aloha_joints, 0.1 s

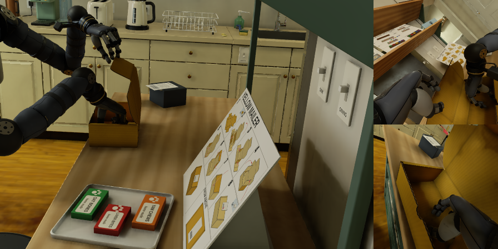R joints 48 26 -58 107 42 -76 24, 512 -19 878, -1 -2 -100, 76 65 -2, 30, tips 15 24 125, 24 68 125, 7 71 126, -10 40 66, -21 39 59. L joints 43 37 -23 134 51 -74 12, 494 96 1104, 47 -25 -85, -58 64 -51, 29, tips 15 -24 125, 24 -64 125, 6 -72 125, -10 -40 66, -21 -39 60. Torso joints 678. Base. Camera 752 -1355 1425, 1 94 -35, 100 1 5
[0.748, 0.649, -0.406, 2.333, 0.883, -1.298, 0.215, 0.30, 0.015, -0.024, 0.125, 0.024, -0.064, 0.125, 0.006, -0.072, 0.125, -0.010, -0.040, 0.066, -0.021, -0.039, 0.060, 0.846, 0.457, -1.008, 1.869, 0.733, -1.325, 0.411, 0.32, 0.015, 0.024, 0.125, 0.024, 0.068, 0.125, 0.007, 0.071, 0.126, -0.010, 0.040, 0.066, -0.021, 0.039, 0.059, 0.678, 0.000, 0.000, 0.000]

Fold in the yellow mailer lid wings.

[0.754, 0.646, -0.414, 2.315, 0.886, -1.304, 0.210, 0.29, 0.015, -0.024, 0.125, 0.023, -0.066, 0.126, 0.007, -0.067, 0.125, -0.011, -0.040, 0.066, -0.021, -0.039, 0.060, 0.838, 0.448, -1.025, 1.832, 0.739, -1.327, 0.401, 0.38, 0.016, 0.024, 0.125, 0.026, 0.080, 0.127, 0.007, 0.069, 0.127, -0.010, 0.040, 0.066, -0.021, 0.039, 0.060, 0.677, 0.000, 0.000, 0.000]
